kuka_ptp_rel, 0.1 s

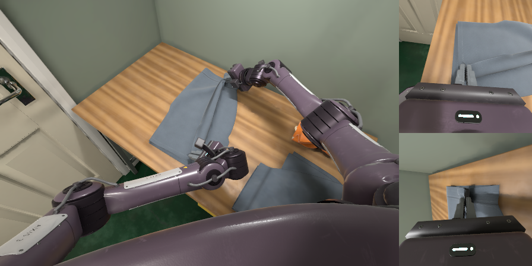R joints 50 29 -42 34 -34 -1 109, 762 -316 866, 71 29 -64, -44 -52 -73, 4. L joints 40 -2 -92 80 4 -107 121, 426 -75 865, 58 42 -70, 65 -76 8, 4. Torso joints 796. Base. Head -14 57. Camera 124 -21 1494, 52 -13 -84, -25 -97 0

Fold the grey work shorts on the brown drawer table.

R: PTP_REL {A1 -0.61, A2 0.53, A3 0.28, A4 1.23, A5 0.03, A6 -0.34, A7 0.29}
R: GRIP(14.0)
L: PTP_REL {A1 -0.03, A2 0.03, A3 -0.08, A4 -0.09, A5 0.03, A6 0.12, A7 0.06}
L: GRIP(13.9)
